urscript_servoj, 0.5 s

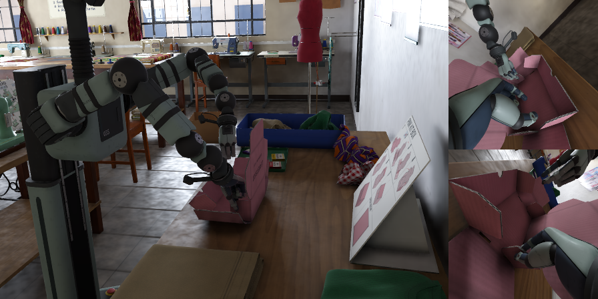R joints 122 5 1 89 -33 -14 -76, 560 -103 44, 22 -3 -97, 16 99 1, 0, tips 12 37 104, 14 45 106, 5 38 53, -9 36 47. L joints 119 39 57 108 31 -17 -84, 479 79 114, 0 0 -100, -32 95 0, 17, tips 13 -18 104, 13 -60 105, 5 -37 62, -9 -33 55. Torso joints 650. Base. Camera 869 -1232 577, -27 92 -29, 96 28 -4
servoj([2.1356, 0.0907, 0.0232, 1.5539, -0.5838, -0.2495, -1.3197]) # right
rq_move(255) # right
set_thumb([0.012, 0.037, 0.104]) # right
set_index([0.014, 0.045, 0.106]) # right
set_middle([0.005, 0.038, 0.053]) # right
set_ring([-0.009, 0.036, 0.047]) # right
servoj([2.0758, 0.6783, 0.9990, 1.8824, 0.5457, -0.2924, -1.4708]) # left
rq_move(201) # left
set_thumb([0.013, -0.018, 0.104]) # left
set_index([0.013, -0.060, 0.105]) # left
set_middle([0.005, -0.037, 0.062]) # left
set_ring([-0.009, -0.033, 0.055]) # left
set_torso([0.650])
set_base([0.000, 0.000, 0.0000])

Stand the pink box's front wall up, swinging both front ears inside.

servoj([2.1187, 0.0897, 0.0235, 1.5394, -0.5799, -0.2562, -1.3175]) # right
rq_move(254) # right
set_thumb([0.018, 0.065, 0.088]) # right
set_index([0.021, 0.014, 0.086]) # right
set_middle([0.005, 0.037, 0.053]) # right
set_ring([-0.009, 0.037, 0.047]) # right
servoj([2.0978, 0.7294, 0.9573, 1.8375, 0.5594, -0.5348, -1.7750]) # left
rq_move(182) # left
set_thumb([0.013, -0.015, 0.104]) # left
set_index([0.012, -0.064, 0.105]) # left
set_middle([0.005, -0.036, 0.063]) # left
set_ring([-0.009, -0.033, 0.056]) # left
set_base([0.000, 0.000, 0.0004])
